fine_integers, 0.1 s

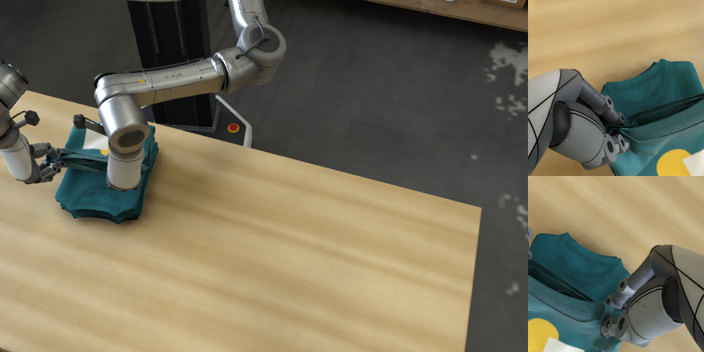R 652 -71 941, -68 27 -68, 70 0 -71, 2, tips 16 37 136, 26 54 136, 8 58 137, -11 46 129. L 653 70 942, -69 -25 -68, -70 1 71, 0, tips 18 -46 133, 26 -61 136, 7 -60 137, -12 -55 129. Base. Camera 1370 457 1908, -60 -6 -80, -10 100 0
65246,-7083,94146,-17680,-15736,4696,235,1617,3703,13582,2620,5364,13560,839,5753,13686,-1096,4642,12850,65273,7034,94179,17566,-15870,-4855,0,1793,-4613,13280,2577,-6103,13633,667,-5956,13657,-1153,-5465,12878,0,0,0

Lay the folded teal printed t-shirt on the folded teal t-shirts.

65768,-7084,93204,-17561,-15554,4943,0,2327,8455,11157,1824,3045,12394,518,4052,12804,-1098,4636,12814,65769,7012,93268,17466,-15722,-5046,0,2207,-7963,11420,2041,-3564,12406,553,-4466,12886,-1153,-5450,12870,4,-15,1
